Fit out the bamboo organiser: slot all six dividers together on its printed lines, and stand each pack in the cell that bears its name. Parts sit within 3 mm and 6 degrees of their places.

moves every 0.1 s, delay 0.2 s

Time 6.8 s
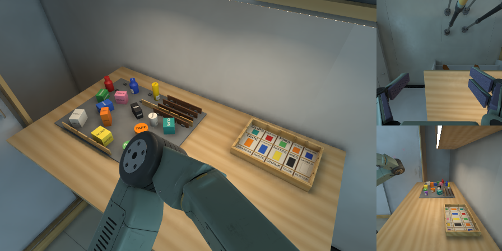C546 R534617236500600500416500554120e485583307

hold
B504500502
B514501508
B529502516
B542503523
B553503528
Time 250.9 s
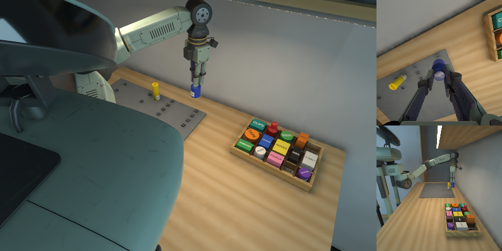C546 R511623431500600500553500415022e431587397

R548501476499505499500
R548500476500505499500
R549500475501505500500
R550500475500505500500
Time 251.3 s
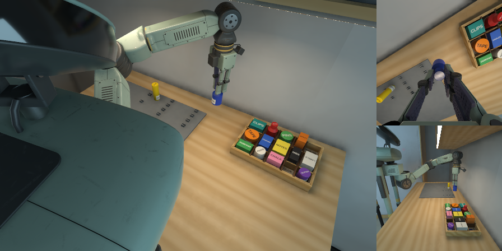C546 R531623420500600499546500411022e446585400

R549500476500505499500
R548501476500505499500
R548501475500505499500
R548501475500505499500
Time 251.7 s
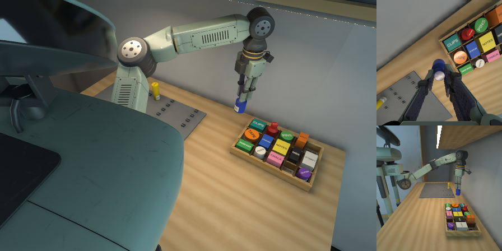C546 R552624409499600499540500408022e465584400

R549500475501506499500
R550500475501506500500
R549500475500505500500
R549501475500505499500
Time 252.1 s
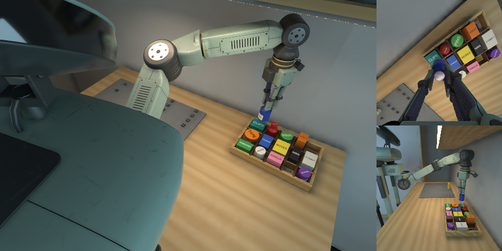C546 R573624398500600500532500405022e485584396

R549501476501505499500
R549501475501505499500
R547501476500505499500
R541503479500504499500
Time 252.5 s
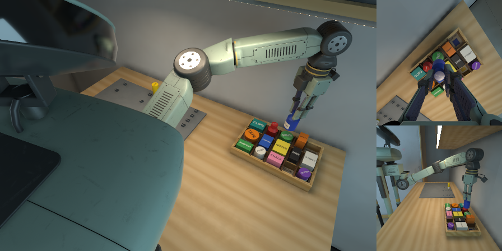C546 R593624386499600500525500403022e507586386

R534505484501503499500
R522508490501502499500
R510509496
R503506500
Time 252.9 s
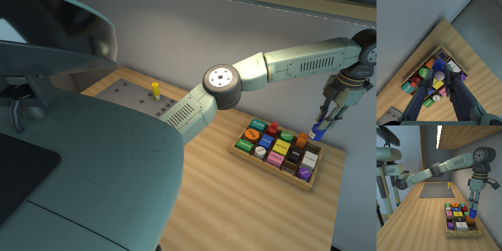C546 R611625377499600499519500402022e525590370

hold
R500500500
hold
hold
